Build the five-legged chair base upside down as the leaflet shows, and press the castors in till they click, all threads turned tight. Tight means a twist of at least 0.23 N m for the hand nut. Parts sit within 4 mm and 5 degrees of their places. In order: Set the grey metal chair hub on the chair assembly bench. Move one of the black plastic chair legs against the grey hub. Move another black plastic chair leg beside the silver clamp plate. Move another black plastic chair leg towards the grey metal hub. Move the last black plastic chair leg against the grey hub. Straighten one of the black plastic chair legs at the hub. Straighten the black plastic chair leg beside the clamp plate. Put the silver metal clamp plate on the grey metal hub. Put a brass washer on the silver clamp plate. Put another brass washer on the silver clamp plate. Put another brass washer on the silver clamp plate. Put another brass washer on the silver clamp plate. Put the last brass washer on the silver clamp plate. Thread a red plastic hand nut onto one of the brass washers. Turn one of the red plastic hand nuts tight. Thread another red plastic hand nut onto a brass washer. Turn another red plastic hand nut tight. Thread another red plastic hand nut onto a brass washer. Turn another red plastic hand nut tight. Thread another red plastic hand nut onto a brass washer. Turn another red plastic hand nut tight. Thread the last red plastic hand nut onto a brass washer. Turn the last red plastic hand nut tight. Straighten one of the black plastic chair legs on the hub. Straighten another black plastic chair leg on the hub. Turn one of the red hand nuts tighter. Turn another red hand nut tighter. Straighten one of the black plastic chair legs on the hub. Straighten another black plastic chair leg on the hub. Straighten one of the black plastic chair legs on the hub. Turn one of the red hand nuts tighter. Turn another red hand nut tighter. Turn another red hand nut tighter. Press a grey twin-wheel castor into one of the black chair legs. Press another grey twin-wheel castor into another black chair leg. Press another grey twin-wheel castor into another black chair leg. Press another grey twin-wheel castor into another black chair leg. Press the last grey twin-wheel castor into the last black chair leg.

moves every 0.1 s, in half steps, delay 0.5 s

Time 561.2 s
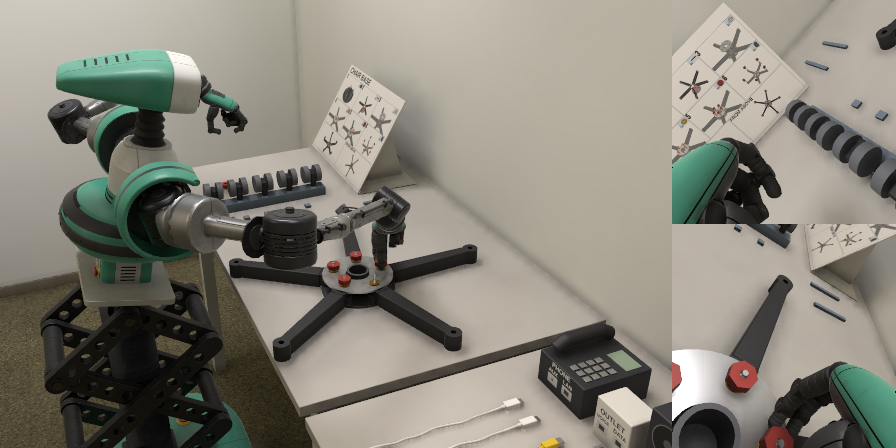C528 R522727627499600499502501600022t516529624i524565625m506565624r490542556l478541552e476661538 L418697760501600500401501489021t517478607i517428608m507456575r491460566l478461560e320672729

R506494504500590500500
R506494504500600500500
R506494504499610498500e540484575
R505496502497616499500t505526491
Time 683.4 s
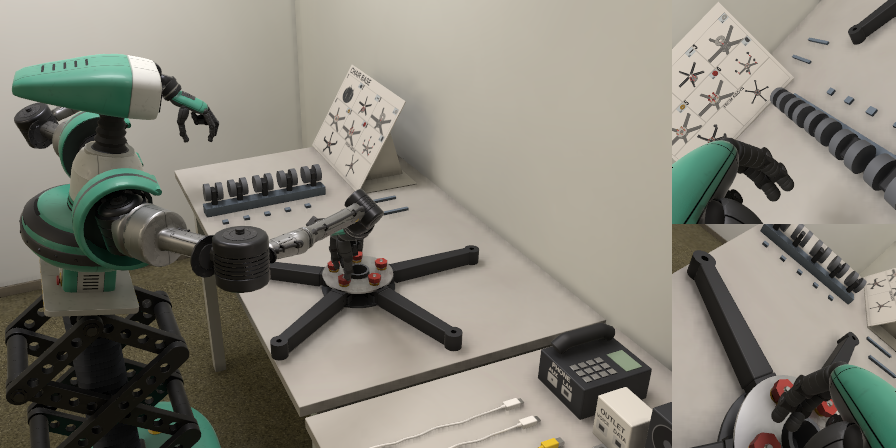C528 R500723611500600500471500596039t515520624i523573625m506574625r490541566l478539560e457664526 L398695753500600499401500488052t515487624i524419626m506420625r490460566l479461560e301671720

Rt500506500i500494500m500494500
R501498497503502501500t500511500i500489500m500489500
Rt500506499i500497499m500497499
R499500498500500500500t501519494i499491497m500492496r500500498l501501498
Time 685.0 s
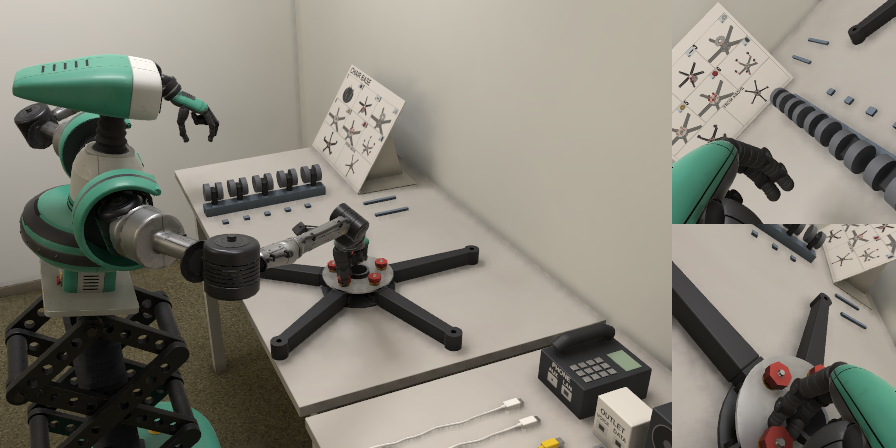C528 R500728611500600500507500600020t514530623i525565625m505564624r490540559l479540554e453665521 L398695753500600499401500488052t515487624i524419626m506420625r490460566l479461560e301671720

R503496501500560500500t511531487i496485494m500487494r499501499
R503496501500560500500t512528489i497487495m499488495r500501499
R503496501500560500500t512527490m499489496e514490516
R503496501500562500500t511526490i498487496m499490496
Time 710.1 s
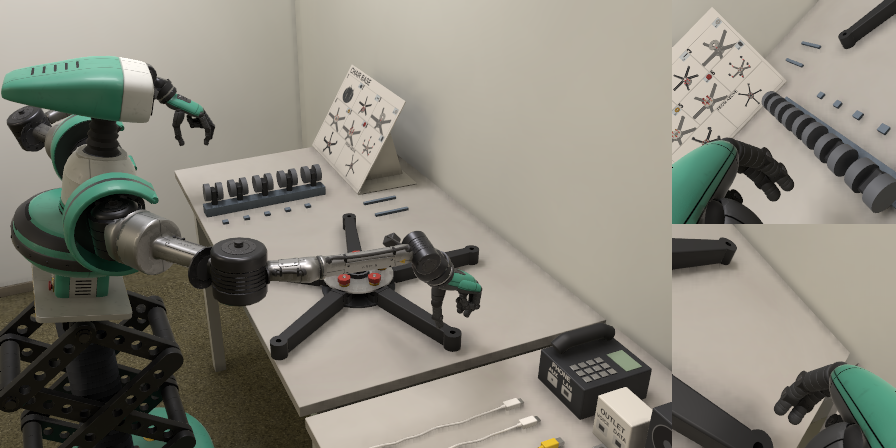C528 R553723563500600500579500561052t515514624i524580625m506581625r490540566l478540559e456668522 L396695747500600499401500488052t515487624i524419626m506420625r490460566l479461560e299670714

R503544503
R500544500
R500536500
R500520500
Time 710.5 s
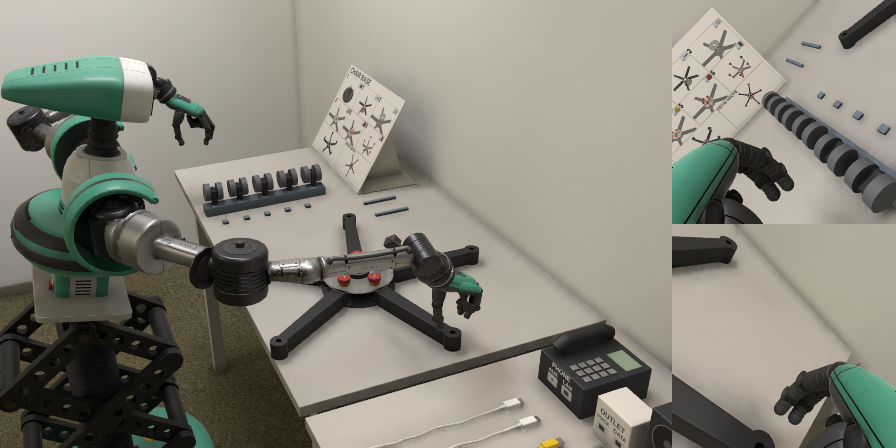C528 R553724563500600500579500561052t515514624i524580625m506581625r490540566l478540559e456668522 L396695747500600499401500488052t515487624i524419626m506420625r490460566l479461560e299670714

hold
hold
hold
R500500500t500505500i500494500m500495500
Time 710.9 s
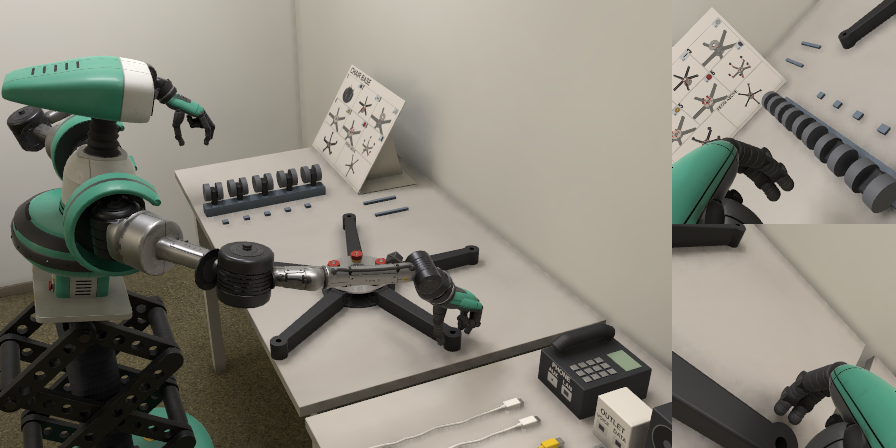C528 R554735564500600500579500561052t515514624i524580625m506581625r490540566l478540559e457671525 L396695747500600499401500488052t515487624i524419626m506420625r490460566l479461560e299670714

Rt500511500i500489500m500489500
Rt500512500i500488500m500489500
Rt500510500i500490500m500489500
Rt500497500i500495500m500496500
Ri500500499
Rt500506499i500498499
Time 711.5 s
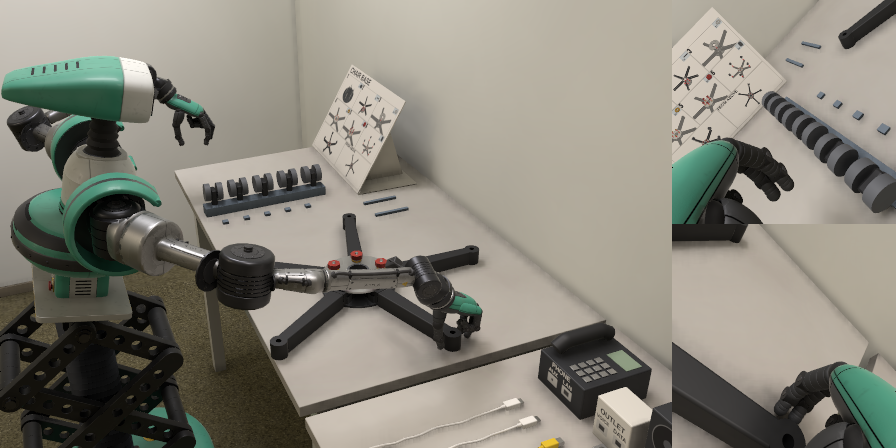C528 R554736564500600500579500561050t515515624i524579625m506580625r490540566l478540559e458672525 L396695747500600499401500488052t515487624i524419626m506420625r490460566l479461560e299670714

Rt501512498i499495499m500497499r500500497l501500498
Rt501515497i499493499m500495498
Rt501513497r500500497l501500497
Ri499492498m500494498r500500497
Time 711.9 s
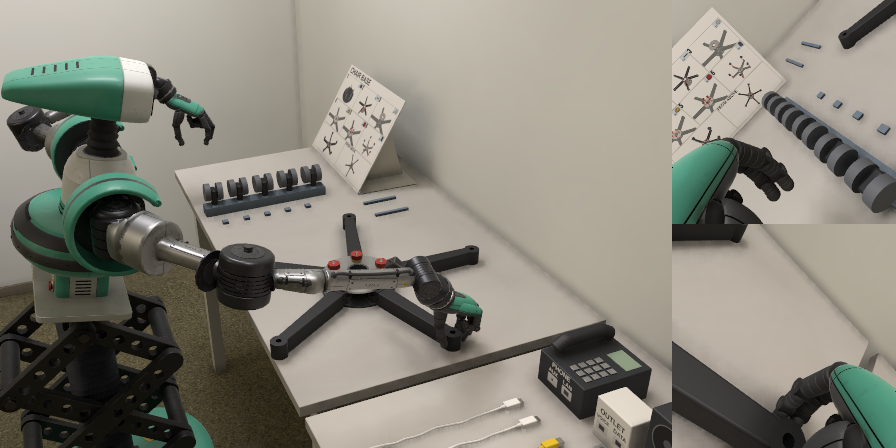C528 R554737564500600500579500561030t515523625i524568626m506568625r490540566l478540559e458672525 L396695747500600499401500488052t515487624i524419626m506420625r490460566l479461560e299670714

Rl500500498
Rr500500497l500500498
Rl500500498
Rr500501497l500501498
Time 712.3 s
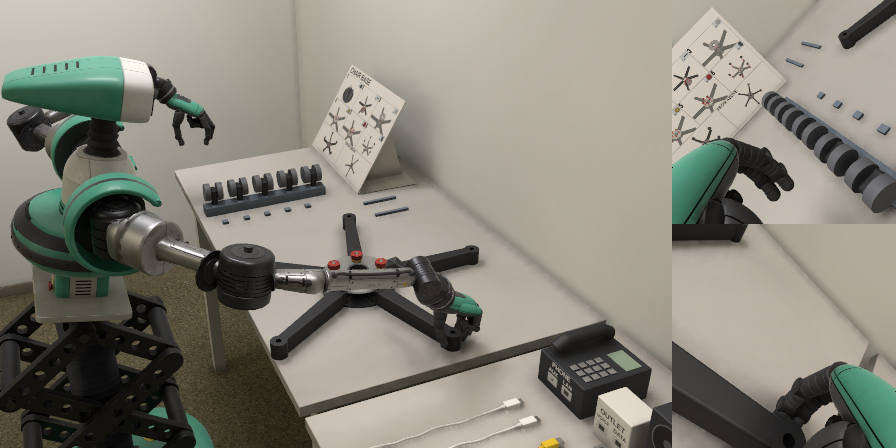C528 R554737564500600500579500561029t515524624i524567625m506567625r490540564l479540558e458672525 L396695747500600499401500488052t515487624i524419626m506420625r490460566l479461560e299670714

hold
Rr500501498l500501498
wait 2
R497498497r499501499l500501499
R493498494
hold
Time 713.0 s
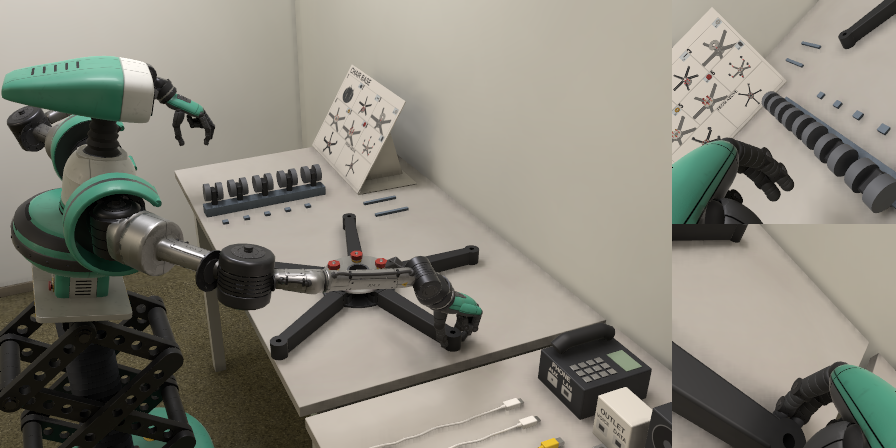C528 R554737564500600500579500561029t515524624i524567625m506567625r490541558l478541553e458672525 L396695747500600499401500488052t515487624i524419626m506420625r490460566l479461560e299670714

R495498498
hold
R497498499
hold
R497498497
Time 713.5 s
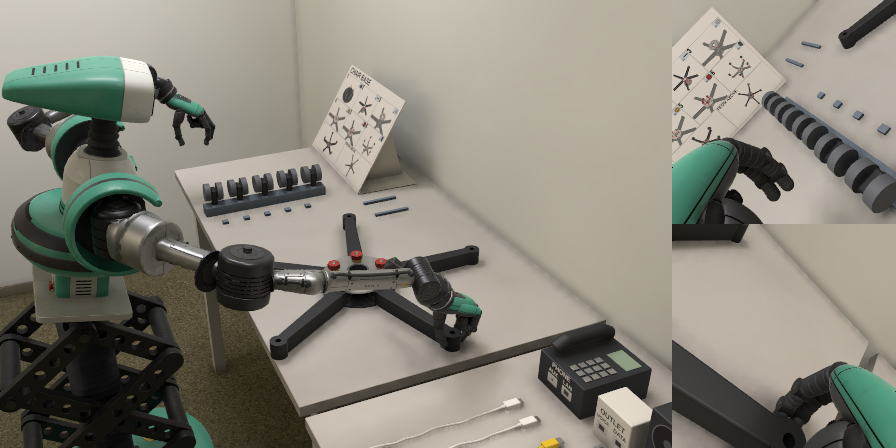C528 R554737563500600500579500561028t515524624i524567625m506567625r490542556l478542551e457672524 L396696747500600499401499488052t515487624i524419626m506420625r490460566l479461560e299670714

hold
hold
R497498499
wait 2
Rt500509499i499494499m500496499r500501499
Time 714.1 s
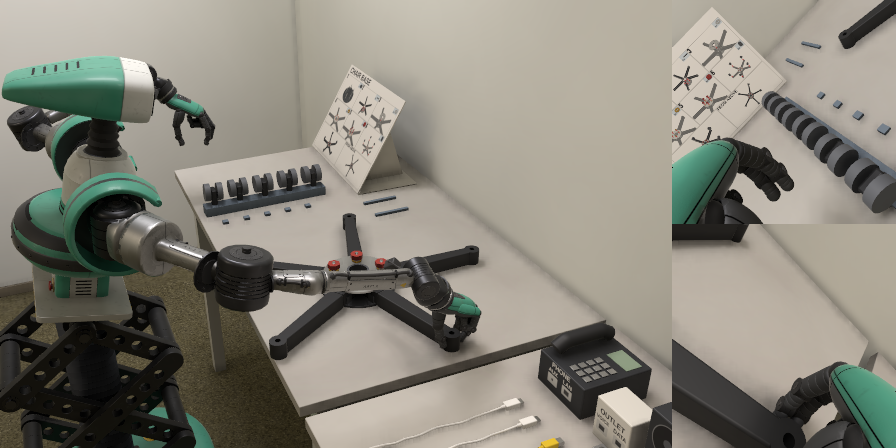C528 R554737563500600500579500561028t515524624i524567625m506567625r490542556l478542551e457672524 L396695747500600499401499488052t515487624i524419626m506420625r490460566l479461560e299670714

Rt500503500i500498500m500499500r500501500
Rt500499500i500501500m500501500r500499500
Rm500501500r500499500
Rt500498500i500501500m500502500
Rt500497500i500502500m500502500
Rt500494500i500507500m500506500r500500502l500499501
Rt500491500i500511500m500510500r500499504l500500503
Rt500494500r500501505l500499504
Rr500499506l501498506
Rl501498503
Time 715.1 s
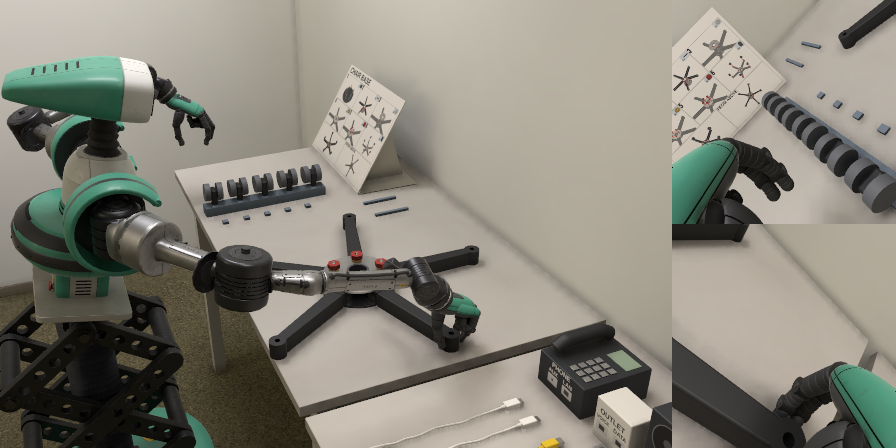C528 R553737563500600500579500561032t515522624i524569626m506569625r490541556l478542551e457672524 L396695747500600499401500488052t515487624i524419626m506420625r490460566l479461560e299670714

Rr500499503l500500502
Rr500500502l500500502
Rr500500502
hold
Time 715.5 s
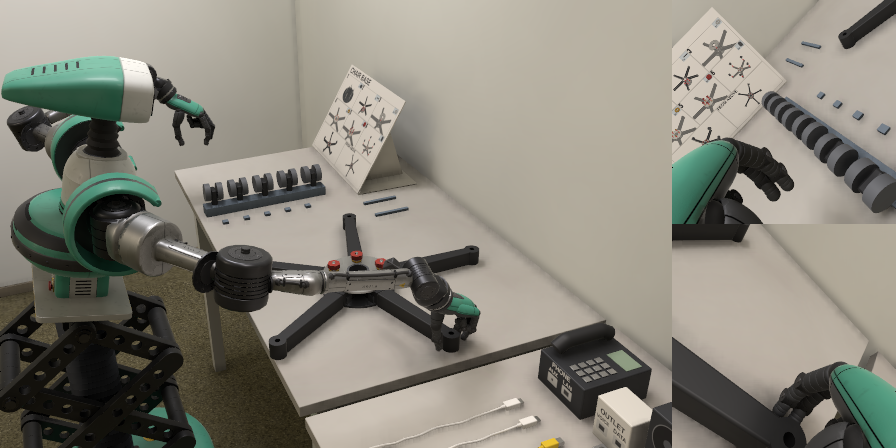C528 R553737563500600500579500561050t515514624i524579626m506579625r490541560l478541554e457672524 L396695747500600499401500488052t515487624i524419626m506420625r490460566l479461560e299670714

hold
R500496500
R500482500
R500466500
R499454498l501499500
R497450499
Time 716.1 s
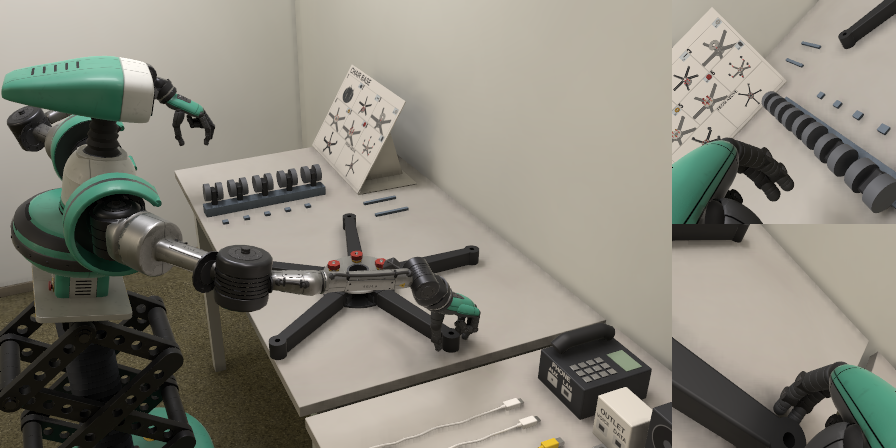C528 R553737563500600500579500561052t515513624i524581626m506580625r490540566l478540559e457672524 L396695747500600499401500488052t515487624i524419626m506420625r490460566l479461560e299670714

R500452500
R500462500
R500478500
hold
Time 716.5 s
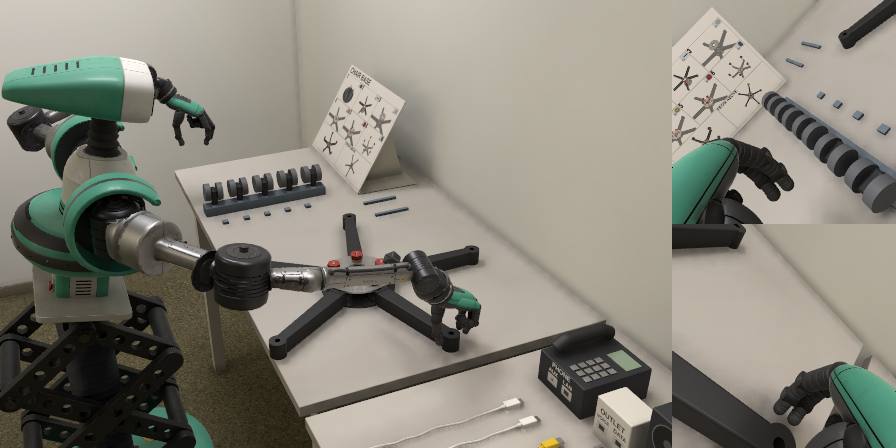C528 R553732563500600500579500561052t515513624i524581626m506580625r490540566l478540559e456671523 L396695747500600499401500488052t515487624i524419626m506420625r490460566l479461560e299670714

hold
hold
B502501500
B506504500
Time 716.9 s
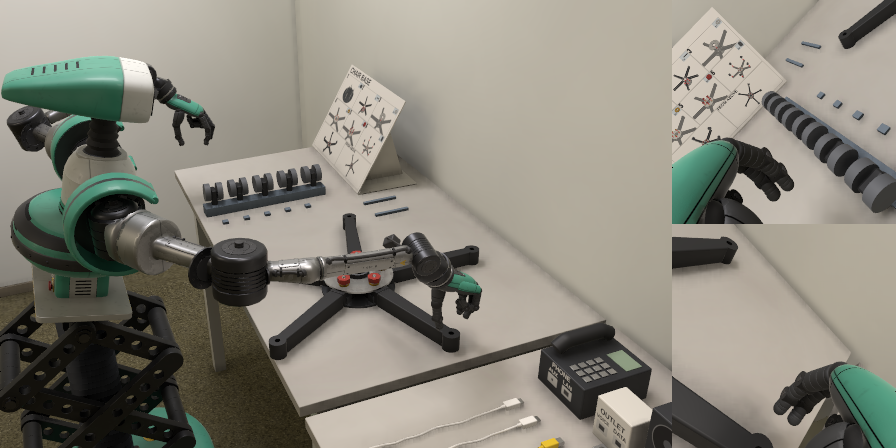C528 R553723563500600500579500561052t515513624i524581626m506580625r490540566l479539559e456668522 L396695747500600499401500488052t515487624i524419626m506420625r490460566l479461560e299670714

R500500500 B512509500
B519514500
B526519500
B531522500
B535525500
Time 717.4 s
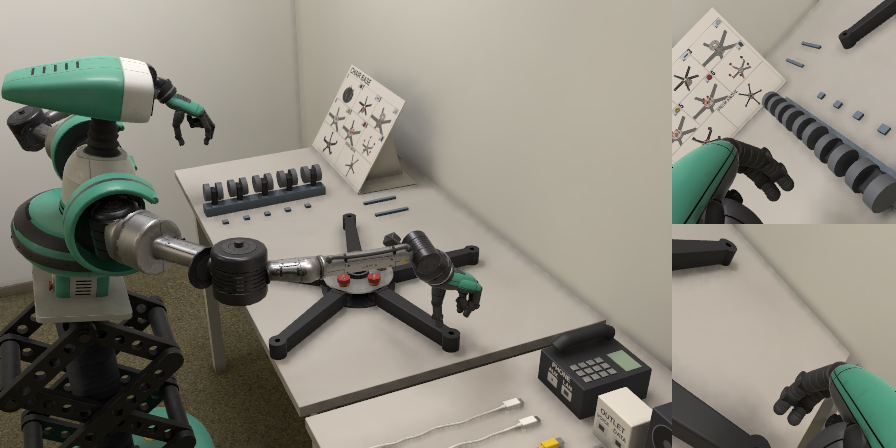C528 R553723563500600501579499561052t515513624i524581626m506580625r490540566l479539559e456668522 L396695747500600500401500488052t515487624i524419626m506420625r490460566l479461560e299670714

B538527500
B540529500
B541530500
B541530499
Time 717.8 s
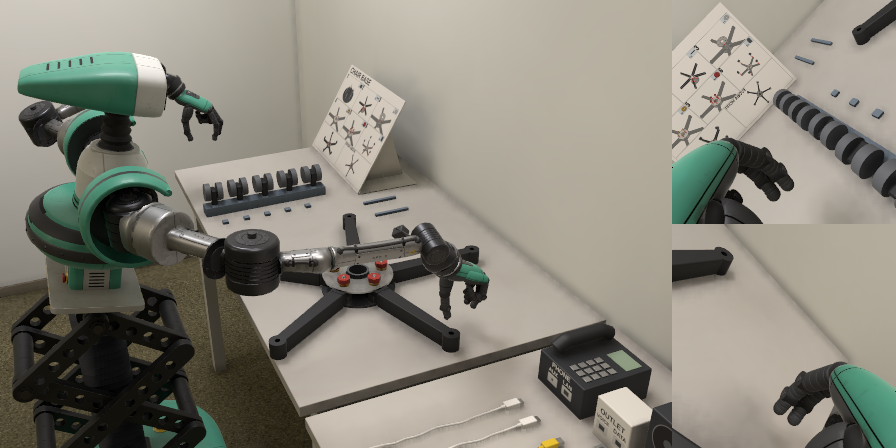C528 R559723572500600501579499561052t515513624i524581626m506580625r490540566l479539559e461668530 L402695756500600500401500488052t515487624i524419626m506420625r490460566l479461560e304670722

B539528499
B537526500
B533524500
B528521500
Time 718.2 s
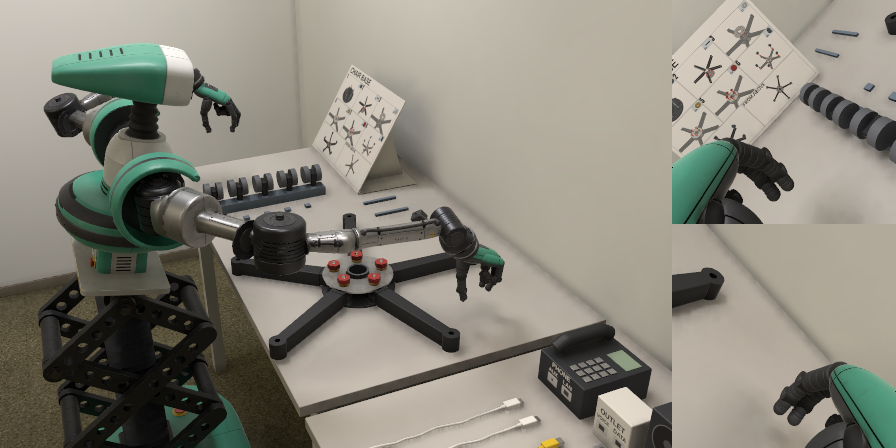C528 R570723589500600500579500561052t515513624i524581626m506580625r490540566l479539559e471668546 L413695773500600500401500488052t515487624i524419626m506420625r490460566l479461560e314670738

B523517500
B517512500
B510507500
hold
